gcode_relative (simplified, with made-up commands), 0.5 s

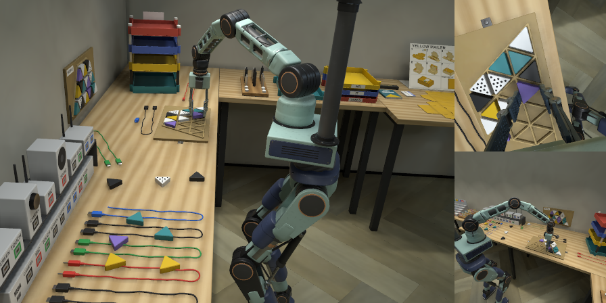R 495 -438 55, 1 0 -100, -97 -23 -1, 46. Base. Camera -25 1461 788, 17 -89 -43, -97 -22 7

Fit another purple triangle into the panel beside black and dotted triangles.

G91 G1 X0.7 Y-0.3 Z-10.2 A0.3 B0.6 C-0.5 S41.8
